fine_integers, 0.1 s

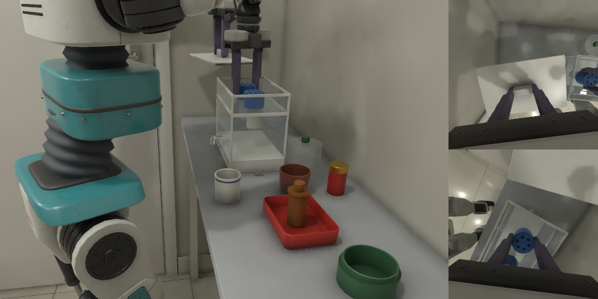R 482 42 191, 0 0 -100, 99 -12 0, 54. L 555 263 271, 0 0 -100, -23 -97 0, 49. Base. Camera -216 -767 420, 57 74 -37, 80 -60 2
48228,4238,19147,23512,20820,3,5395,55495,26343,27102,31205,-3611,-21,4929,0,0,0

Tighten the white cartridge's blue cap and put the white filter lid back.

48229,4238,19247,23512,20820,3,6895,55488,26335,27142,31205,-3610,-17,3930,-1,1,0
